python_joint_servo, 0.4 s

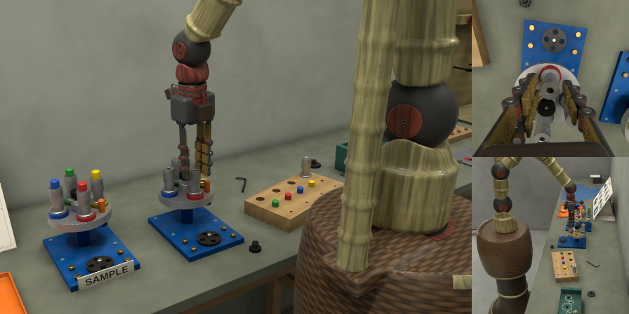R joints -20 5 36 103 0 36 -170, 479 165 176, 0 0 -100, -18 98 0, 36. Torso joints 268. Base. Camera -416 675 618, 76 -53 -37, -57 -82 1
arm.servo_j([-0.354, 0.079, 0.631, 1.797, -0.007, 0.630, -2.963])
arm.gripper.move(0.036)
torso.move(0.268)
base.move(0.000, 0.000, 0.000)

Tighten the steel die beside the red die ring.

arm.servo_j([-0.353, 0.083, 0.630, 1.794, 0.000, 0.632, -2.969])
arm.gripper.move(0.000)
